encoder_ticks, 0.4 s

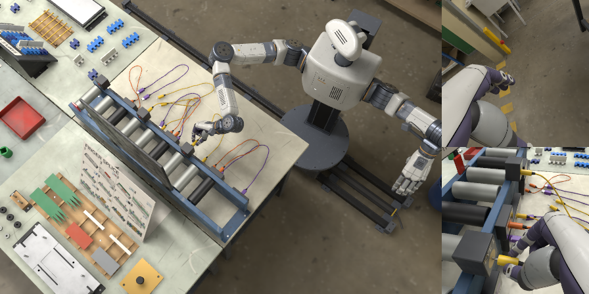R joints 113 47 -112 94 -122 102 -22, 639 -389 175, 57 -15 -81, -26 -97 0, 1, tips 14 35 125, 16 57 126, 7 45 63, -10 43 56, -22 42 51. L joints 129 66 -72 91 91 -110 26, 449 399 417, 0 0 -100, -100 0 0, 96, tips 15 12 123, 21 -106 124, 4 -106 125, -13 -107 122, -28 -104 102. Torso joints 574. Base. Camera 1171 133 1880, -31 -22 -93, -52 85 -3
3338,2581,779,3115,665,3209,1794,1,14,35,125,16,57,126,7,45,63,-10,43,56,-22,42,51,3512,2796,1232,3087,3086,798,2343,96,15,12,123,21,-106,124,4,-106,125,-13,-107,122,-28,-104,102,574,0,0,2048

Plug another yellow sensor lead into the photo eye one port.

3332,2565,780,3091,667,3209,1796,0,20,65,112,22,26,110,7,45,63,-10,43,56,-21,41,52,3511,2795,1231,3086,3085,799,2342,96,15,12,123,21,-106,124,4,-106,125,-13,-107,122,-28,-104,102,574,0,0,2048
